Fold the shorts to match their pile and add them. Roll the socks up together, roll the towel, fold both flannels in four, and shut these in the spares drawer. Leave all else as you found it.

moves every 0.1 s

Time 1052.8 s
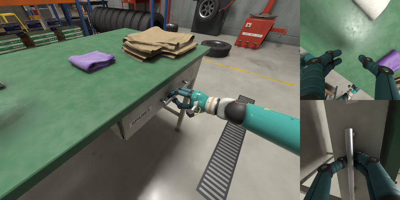C543 R525581338428527563479404518000t500495643i512501644m488501644e587534237 L413515297503600502495498600040t500530646i512472647m488472646e369437237 E500543

R513498489
R514498488
R514498488
R515498488
R516498487
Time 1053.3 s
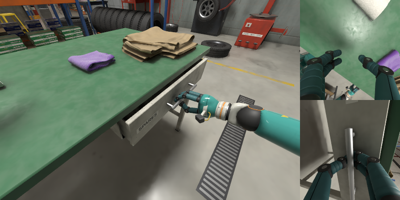C543 R531581333428527563479404518000t500495643i512501644m488501644e593534231 L413515297503600502495498600040t500530646i512472647m488472646e369437237 E500543

R517498486
R517498486
R518498486
R518498485
R519498485
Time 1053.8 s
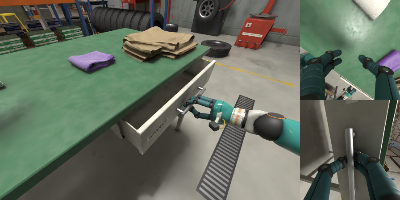C543 R540581325428528563479404518000t500495643i512501644m488501644e599533223 L413515297503600502495498600040t500530646i512472647m488472646e369437237 E500543

R519498485
R519498485500501500500
R519498485
R519499485500500500500e509499483
R520499485e508499483
